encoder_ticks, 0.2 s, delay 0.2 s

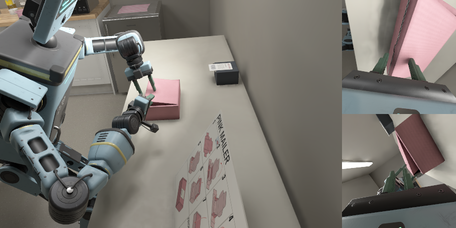R joints 79 52 -70 128 -130 13 -55, 455 -24 967, 38 92 -13, -37 2 -93, 20. L joints 103 36 -69 127 73 -98 172, 436 107 938, 24 -13 -96, 97 -3 25, 54. Torso joints 386. Base. Camera 542 -958 1537, -1 82 -57, 99 -5 -9
2952,2639,1253,3507,564,2194,1427,20,3223,2463,1259,3494,2880,931,4006,54,386,0,0,2048

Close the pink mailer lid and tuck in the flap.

2951,2639,1253,3507,563,2194,1427,21,3250,2409,1222,3386,2984,877,3994,54,386,0,0,2048
